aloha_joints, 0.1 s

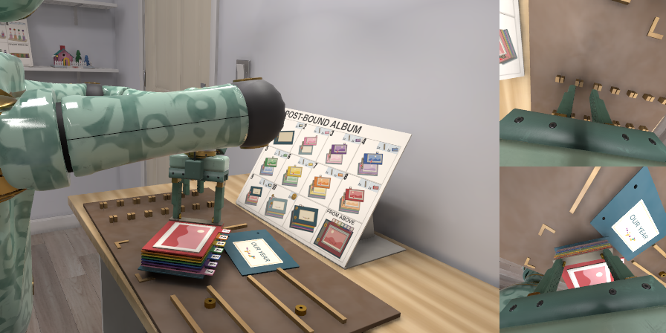R joints 110 11 -99 94 -114 108 1, 464 -15 86, -9 -10 -99, 73 -68 1, 74. L joints 97 39 -85 94 -132 112 -73, 555 194 67, 1 0 -100, -100 3 -1, 28. Torso joints 219. Camera 111 -741 401, 53 81 -25, 84 -54 5
[1.694, 0.674, -1.477, 1.645, -2.298, 1.947, -1.270, 0.25, 1.924, 0.192, -1.720, 1.643, -1.997, 1.883, 0.011, 0.67, 0.219]

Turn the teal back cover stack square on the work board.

[1.694, 0.675, -1.477, 1.646, -2.298, 1.946, -1.269, 0.25, 1.935, 0.140, -1.726, 1.663, -1.986, 1.876, -0.074, 0.58, 0.219]
